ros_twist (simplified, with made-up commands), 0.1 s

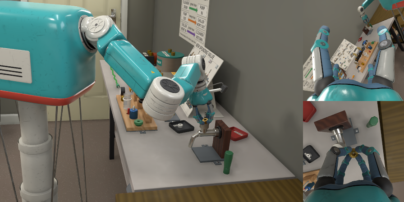R 159 -615 1063, 11 -28 -95, -82 52 -25, 16, tips 0 -14 123, 15 0 123, 0 15 124, -15 0 124. L 438 186 1301, -18 -98 -7, -98 18 -4, 126, tips 0 73 123, 73 0 123, 0 -73 123, -73 0 123. Base. Camera -998 -710 1561, 90 24 -36, 27 -96 5

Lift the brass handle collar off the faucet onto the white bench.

right_twist: {linear: {x: -0.082, y: -0.016, z: -0.124}, angular: {x: 0.01, y: -0.21, z: -0.63}}
right_gripper: {position: 0.002}
right_thumb: {thumb_x: 0.000, thumb_y: 0.000, thumb_z: 0.000}
right_index: {index_x: 0.000, index_y: 0.000, index_z: 0.000}
right_middle: {middle_x: 0.000, middle_y: 0.000, middle_z: 0.000}
right_ring: {ring_x: 0.000, ring_y: 0.000, ring_z: 0.000}
left_twist: {linear: {x: 0.000, y: 0.000, z: 0.000}, angular: {x: 0.00, y: 0.00, z: 0.00}}
left_gripper: {position: 0.126}
left_thumb: {thumb_x: 0.000, thumb_y: 0.000, thumb_z: 0.000}
left_index: {index_x: 0.000, index_y: 0.000, index_z: 0.000}
left_middle: {middle_x: 0.000, middle_y: 0.000, middle_z: 0.000}
left_ring: {ring_x: 0.000, ring_y: 0.000, ring_z: 0.000}
cmd_vel: {linear: {x: 0.000, y: 0.000}, angular: {z: 0.00}}
